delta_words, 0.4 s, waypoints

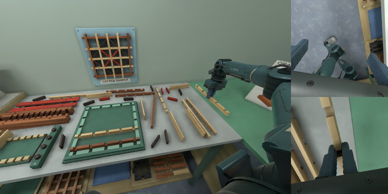R 412 412 564, 1 100 1, 98 -1 20, 11. L -468 348 7, 0 100 0, 33 0 94, 110. Base. Head -24 36. Camera 494, 0 59 81, 100 0 0

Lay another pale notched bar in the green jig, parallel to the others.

R left 20 up 29 near 49 tipaway 0 close 11 L right 0 B500500500
